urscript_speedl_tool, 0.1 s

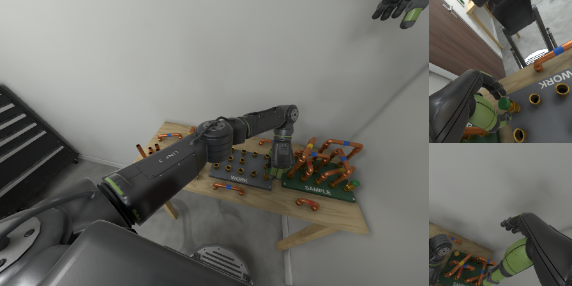R 340 37 362, 0 100 -1, 36 0 93, 96, tips 15 -12 123, 21 106 124, 4 106 125, -13 107 122, -28 104 102. L 222 494 304, 0 100 0, 8 0 100, 32, tips 16 -23 124, 24 -71 126, 7 -70 125, -10 -41 62, -22 -40 55. Base. Camera 559, 0 74 68, 100 0 0

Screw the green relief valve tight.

speedl(in_tool([0.000, 0.000, 0.000, 0.00, 0.00, 0.00]), a=5) # right
rq_move(0) # right
set_thumb([0.000, 0.000, 0.000]) # right
set_index([0.000, 0.000, 0.000]) # right
set_middle([0.000, 0.000, 0.000]) # right
set_ring([0.000, 0.000, 0.000]) # right
set_little([0.000, 0.000, 0.000]) # right
speedl(in_tool([0.005, 0.004, 0.002, 0.01, 0.00, -0.43]), a=5) # left
rq_move(171) # left
set_thumb([0.000, 0.000, 0.000]) # left
set_index([0.000, 0.000, 0.000]) # left
set_middle([0.000, 0.000, 0.000]) # left
set_ring([0.000, 0.004, 0.022]) # left
set_little([0.000, 0.000, 0.000]) # left
set_base([0.000, 0.000, 0.00])
